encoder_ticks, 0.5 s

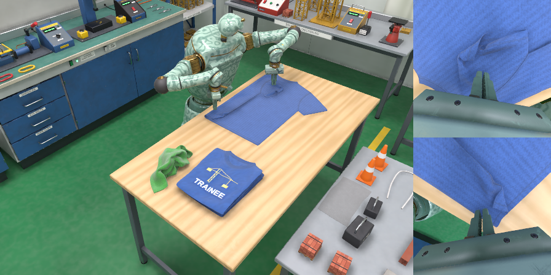R joints 127 74 -93 136 141 -117 43, 418 -293 850, 0 0 -100, 85 -53 0, 5. L joints 130 47 -100 128 130 -103 71, 467 173 845, 8 1 -100, -67 -74 -6, 4. Torso joints 121. Base. Camera 1647 -1420 2033, -58 50 -65, 66 75 -1
3494,2887,986,3592,3650,719,2542,5,3528,2579,914,3507,3530,877,2850,4,121,0,0,2048

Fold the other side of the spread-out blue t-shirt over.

3445,2896,980,3586,3582,755,2505,7,3487,2575,907,3466,3514,887,2810,7,121,0,0,2048
